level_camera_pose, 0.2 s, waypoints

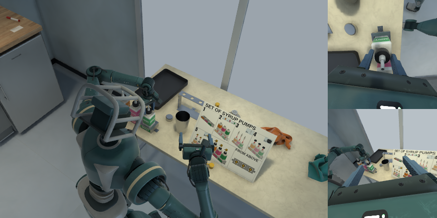R 146 976 737, 2 23 97, 100 3 -3, 110. L -73 1267 1147, -1 100 -1, -81 -2 -58, 49. Base. Camera 1420, 1 74 68, 100 -1 0
R537744434502523597600503497110 L482817537499600499419498442049 B500500500

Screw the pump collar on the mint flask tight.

L482817537499600500453499412049
